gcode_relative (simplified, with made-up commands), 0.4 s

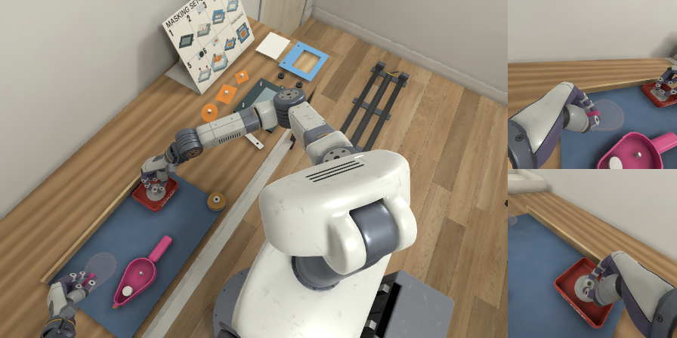R 547 -81 841, -14 38 -91, 94 35 0, 8, tips 17 30 124, 15 62 125, 7 44 66, -10 42 59, -21 41 53. L 497 232 881, 1 -68 -73, -100 -1 0, 0, tips 16 -37 125, 15 -60 126, 7 -44 66, -10 -42 59, -22 -41 53. Base. Camera 120 156 1789, 18 -45 -88, -85 -52 9

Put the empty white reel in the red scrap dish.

T1 G91 G1 X0.0 Y0.0 Z0.0 A0.0 B0.0 C0.0 S12.8
T1 M100 (thumb) -1.1 -9.7 1.1
T1 M100 (index) -0.5 9.7 1.3
